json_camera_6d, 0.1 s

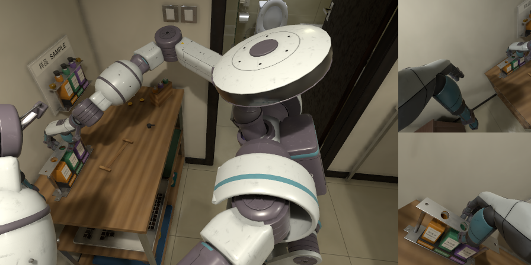R -581 59 1028, -25 67 70, -96 -25 -10, 37, tips 21 28 153, 34 86 154, 9 86 154. L -408 126 514, -1 71 71, 98 15 -13, 119, tips 21 14 152, 30 -130 154, 6 -130 154. Base. Camera 1761, 1 -71 -70
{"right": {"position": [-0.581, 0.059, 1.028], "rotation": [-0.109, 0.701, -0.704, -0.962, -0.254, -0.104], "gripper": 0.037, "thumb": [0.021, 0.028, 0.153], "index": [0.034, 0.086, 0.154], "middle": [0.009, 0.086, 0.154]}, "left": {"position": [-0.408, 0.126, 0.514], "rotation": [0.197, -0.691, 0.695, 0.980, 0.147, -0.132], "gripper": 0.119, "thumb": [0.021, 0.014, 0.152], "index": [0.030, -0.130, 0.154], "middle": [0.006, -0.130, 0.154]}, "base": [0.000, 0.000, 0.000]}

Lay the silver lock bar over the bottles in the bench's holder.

{"right": {"position": [-0.581, 0.064, 1.033], "rotation": [-0.113, 0.701, -0.704, -0.961, -0.258, -0.102], "gripper": 0.022, "thumb": [0.022, 0.046, 0.149], "index": [0.033, 0.077, 0.152], "middle": [0.008, 0.078, 0.152]}, "left": {"position": [-0.408, 0.126, 0.514], "rotation": [0.197, -0.691, 0.695, 0.980, 0.147, -0.132], "gripper": 0.119, "thumb": [0.021, 0.014, 0.152], "index": [0.030, -0.130, 0.154], "middle": [0.006, -0.130, 0.154]}, "base": [0.000, 0.000, 0.000]}
